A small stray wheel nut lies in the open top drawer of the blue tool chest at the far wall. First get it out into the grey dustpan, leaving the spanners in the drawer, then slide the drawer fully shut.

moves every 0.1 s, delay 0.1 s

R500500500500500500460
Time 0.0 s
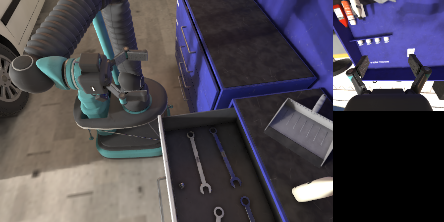C557 R490575320600507505496489599096e456568411

R501502499499500502460
R504506498498501504460
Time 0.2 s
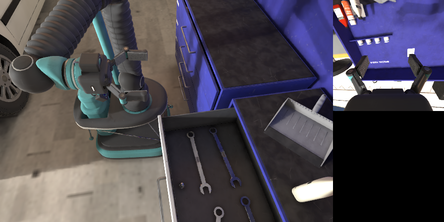C557 R490575320600508505496490599096e456568411

R508514495496502509500
R513522491493503514500
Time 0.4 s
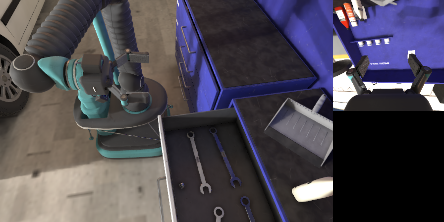C557 R492577319599513503498492600087e456568411

R518531487491503520460
R522538485489504526473
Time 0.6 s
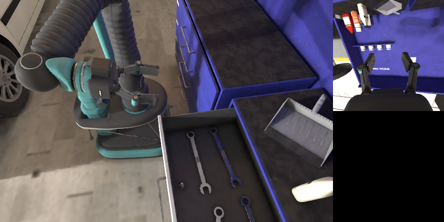C557 R496584316596527500500498600048e456568411

R523543483487503529500
R523544483487502531500
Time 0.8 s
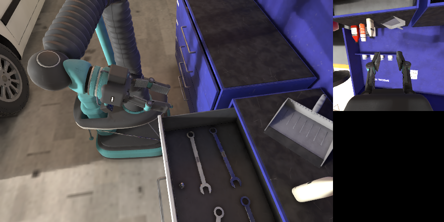C557 R501593313589546495502508600042e456568412

R523545482488502532500
R522545483489501532500
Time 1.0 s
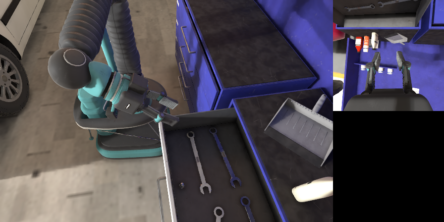C557 R506602309576564489500516599042e455568412

R521546482490500532500
R520546482491499532500
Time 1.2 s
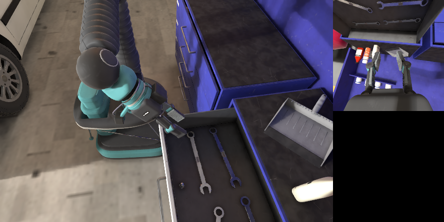C557 R510612305560579485495523597042e455568409

R518546483491498532500
R517547483493497532500
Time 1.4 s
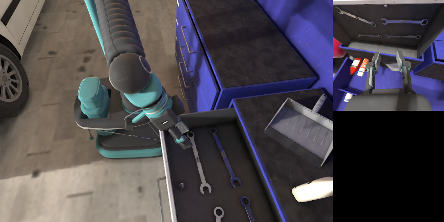C557 R514622302540589480488526596042e457568404

R515546483494497532500
R513547483495496533500
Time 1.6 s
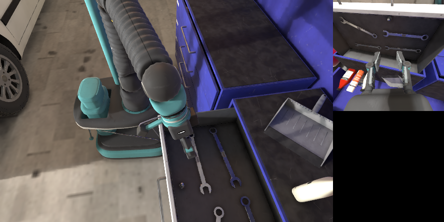C557 R517632298519596478479526594042e461569396

R510548484496496533500
R507549484498497533500
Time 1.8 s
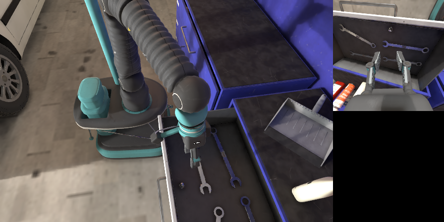C557 R520642295497597475470523593042e468570388

R503546486499497531500
R499543488500497528500
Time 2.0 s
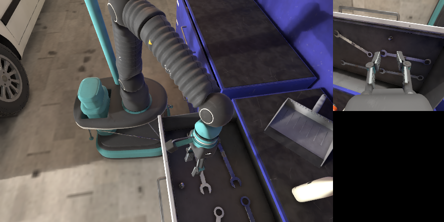C557 R520652292475593475464515592042e477574380

R497536491501498524500
R496529493502498520500
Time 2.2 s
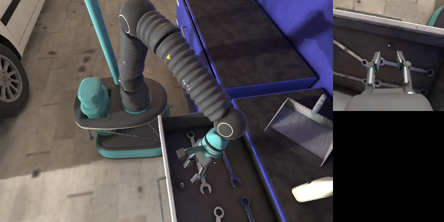C557 R520660290459588475460508591042e484578374

R497520495501499514500
R498513496501500509500
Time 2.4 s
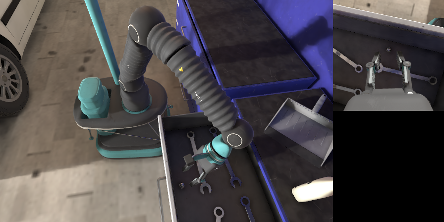C557 R519664288450583475459502591042e489581370

R499506498500500505500
hold
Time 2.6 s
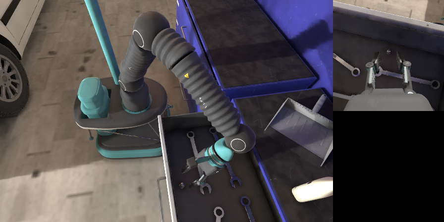C557 R519666288446581476459500591042e490582368

R500500501
hold
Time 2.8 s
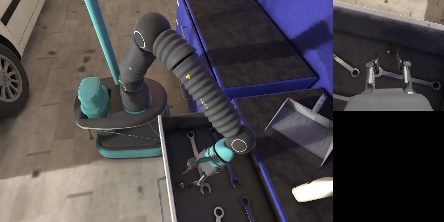C557 R519666288446581475459500591042e491582368

hold
R497506499
R494513497
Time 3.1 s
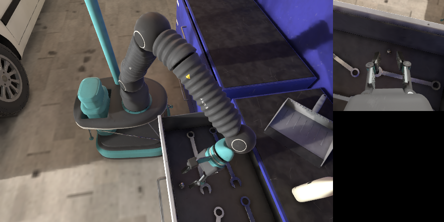C557 R519666288446581475459500591042e490582368

R492521496
R491524496
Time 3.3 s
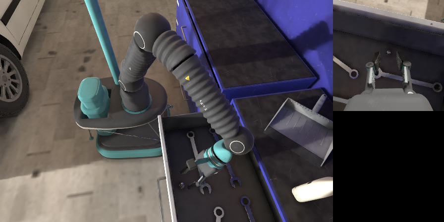C557 R517670287446581475459500591042e491583367

R491524496
R493521497
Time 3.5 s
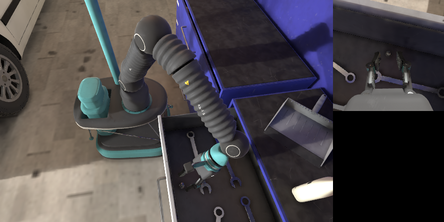C557 R516675286446581475459500591042e491584365

R496517498
R498512499
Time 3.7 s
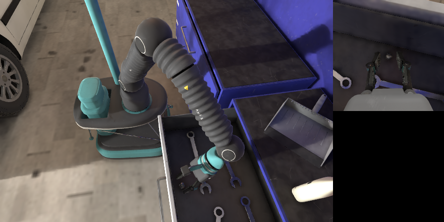C557 R514679286446581475459500591042e492585364

R498506500
R499502500
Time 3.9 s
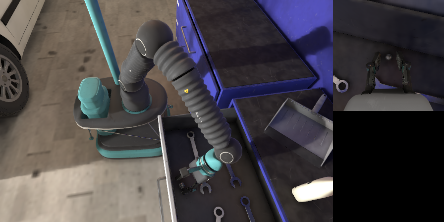C557 R514682286446581475459500591042e492585363

hold
R500500500500500500460
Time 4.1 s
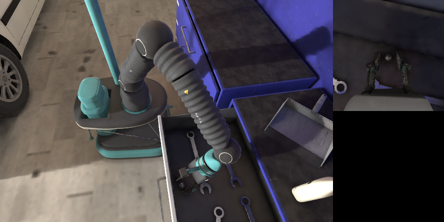C557 R514682286446581475459500591042e492585363

R500500500500500500460
R500500500500500500460
hold
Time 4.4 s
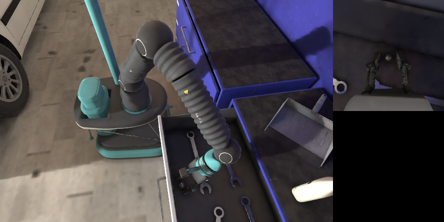C557 R514682285446581475459500591040e492585363

R500500500501500500466
hold
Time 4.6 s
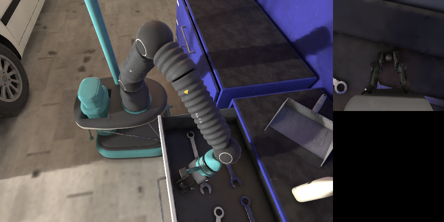C557 R514682286446581475459500591017e492585363

R500500500500500500500
hold
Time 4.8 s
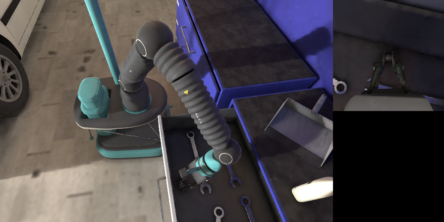C557 R514682285446581476459500591017e492585363

hold
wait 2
R502494501500497500500
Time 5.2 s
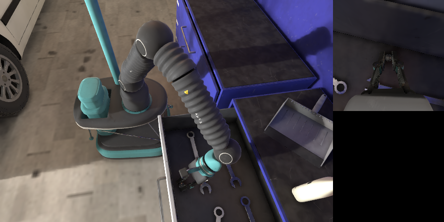C557 R514682285446581476459500591017e492585363

R504486501500494500500
R507472502500489500500
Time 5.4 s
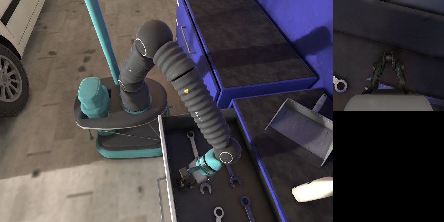C557 R514679286447581473455500589017e491584365

R510461503500485500500
R513452504499481500500
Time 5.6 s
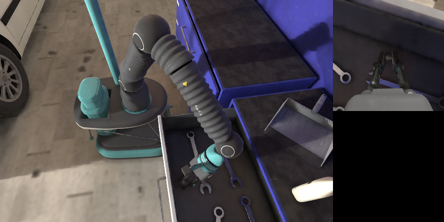C557 R517671286451581468446500584017e488581370

R515449504499479500500
R518448506500479500500
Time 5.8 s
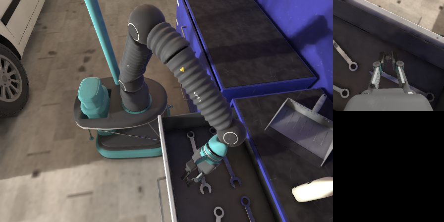C557 R520661287456581460433500575017e485577376

R521449507500479500500
R526452509500478500500
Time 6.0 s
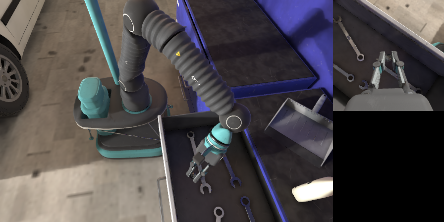C557 R524650289463581454423500563017e481575381

R531455511499478500500
R536461512499478500500
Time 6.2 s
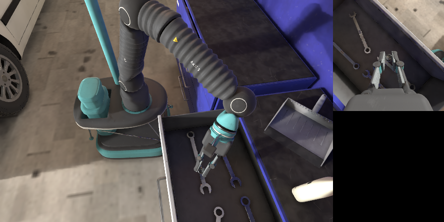C557 R530640291471580448413500550017e479573385

R541465514499478500500
R545472516500478500500
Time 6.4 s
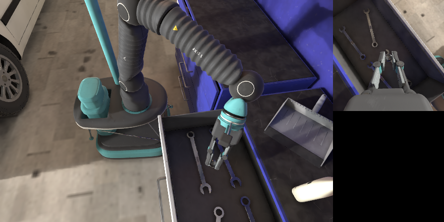C557 R539633294479580444407500536017e478572388

R548478517500478500500
R550485518500478500500
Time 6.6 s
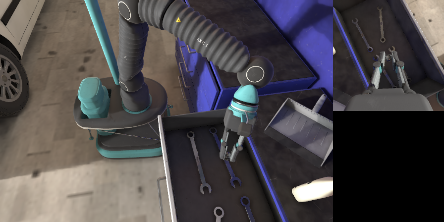C557 R549628297488580441402500520017e479572389

R552489519500478499500
R553493519500478499500
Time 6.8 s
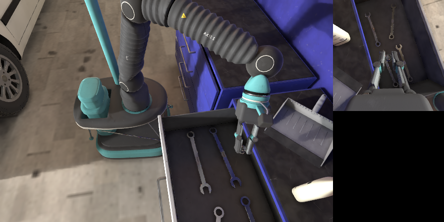C557 R560625301498580440400500504017e481573390

R553497519500478500500
R553499519500478500500
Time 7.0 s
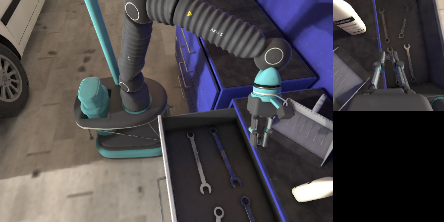C557 R571624305507580440401500489017e484574390

R554498519499478499500
R554498520500478499500
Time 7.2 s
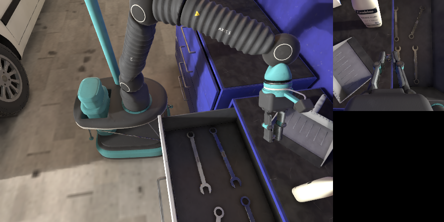C557 R582624309516580442404500473017e488575390

R552500520500478499500
R550505518500479499500
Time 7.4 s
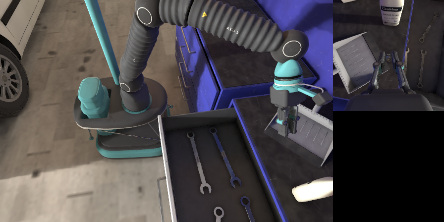C557 R593624314525580445409500458017e492576389

R546510517500480499500
R538515514500483500500
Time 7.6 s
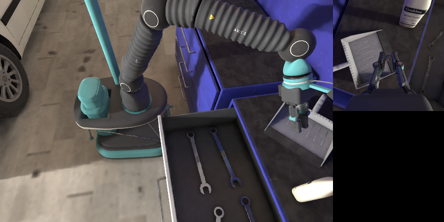C557 R603625317533580449416500445017e497578388

R529517510500486500500
R520516507500490499500
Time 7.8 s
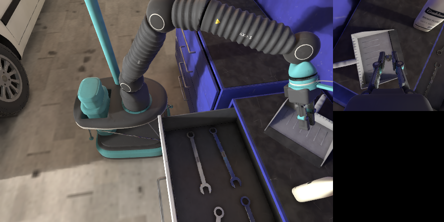C557 R610629320538580453422499437017e500580387

R511510504500494499500
R504505502
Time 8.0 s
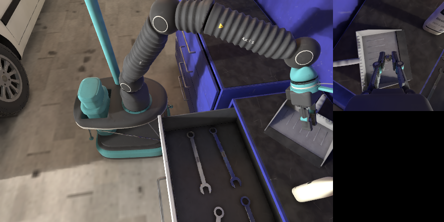C557 R613631321541579455426500433017e501581387

R501502500500499500500
R500500500
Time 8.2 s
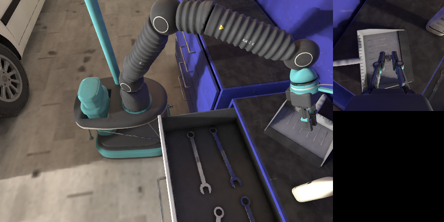C557 R613632321541579455426500432017e501581387

hold
hold
R498506501
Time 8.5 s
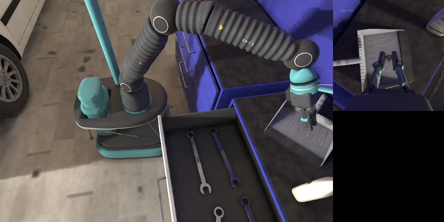C557 R613632321541579455426500432017e501581387

R496513502501500501500
R495517503
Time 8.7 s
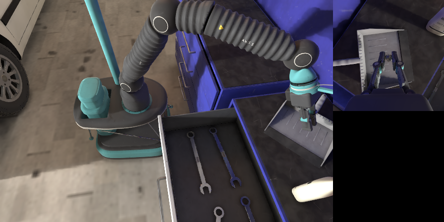C557 R612633321541579455426500432017e501580387

R496518503
R498515502
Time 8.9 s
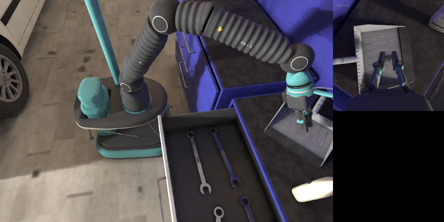C557 R611637322541580456426500432017e500580387

R499512501501500501523
R499506500
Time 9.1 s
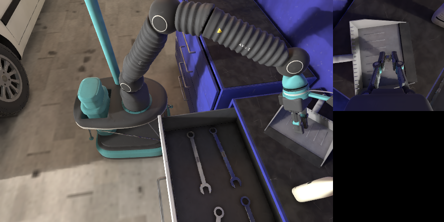C557 R611640322541580456426500432017e500580387

hold
hold
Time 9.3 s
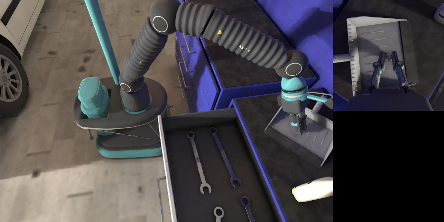C557 R611641322540580456426500432024e501580387

hold
hold
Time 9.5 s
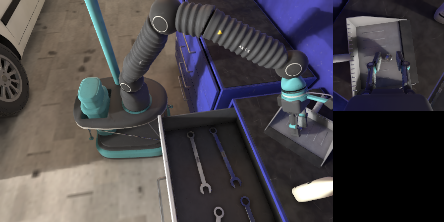C557 R611641322540581456426500432040e501580387

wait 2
R499493500
R496485501500499499500
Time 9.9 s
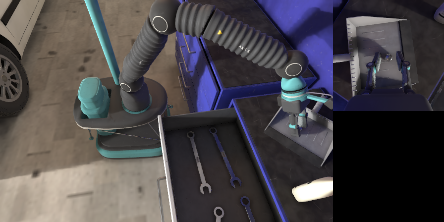C557 R611641322540581456426500432040e500580387

R491471501500498499500
R485463500499497500500
